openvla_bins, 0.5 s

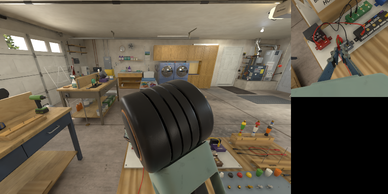R 11 335 667, 22 62 75, 92 13 -38, 10. Base. Camera 681, 0 -94 -34

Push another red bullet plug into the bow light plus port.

132 154 143 139 132 125 0 128 128 128
